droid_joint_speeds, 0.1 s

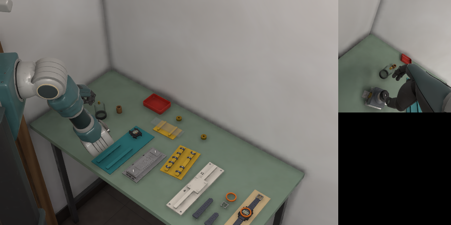R joints 7 18 -29 106 -18 -98 79, 463 -166 933, 1 1 -100, 60 -80 0, 55, tips 14 12 124, 24 82 125, 6 82 126, -10 41 62, -21 39 57. Torso joints 896. Base. Camera -1029 -466 2241, 73 -3 -68, -6 -100 -2

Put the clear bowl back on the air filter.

[0.18, 0.45, 0.22, -0.30, 0.76, 0.88, -0.74, 0.35, 0.000, 0.000, 0.000, 0.000, 0.000, 0.000, 0.000, 0.000, 0.000, 0.000, -0.008, 0.013, -0.005, 0.000, 0.011, 0.000, 0.000, 0.000, 0.00]
